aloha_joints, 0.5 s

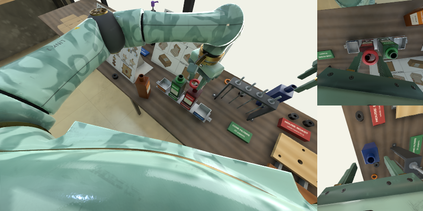R joints 74 53 -51 54 109 -123 -27, 541 -527 196, 0 0 -100, -90 43 0, 80. L joints 90 -1 -86 83 123 -116 75, 428 -75 210, -1 2 -100, 73 68 0, 44. Torso joints 354. Base. Camera 121 13 568, 42 10 -90, 22 -97 0
[1.578, -0.023, -1.501, 1.444, 2.139, -2.018, 1.309, 0.40, 1.293, 0.917, -0.891, 0.948, 1.901, -2.142, -0.464, 0.73, 0.354, 0.000, 0.000, 0.000]

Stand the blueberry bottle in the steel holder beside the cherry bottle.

[1.557, -0.070, -1.496, 1.371, 2.097, -1.997, 1.271, 0.39, 1.293, 0.916, -0.891, 0.947, 1.901, -2.142, -0.465, 0.73, 0.354, 0.000, 0.000, 0.000]
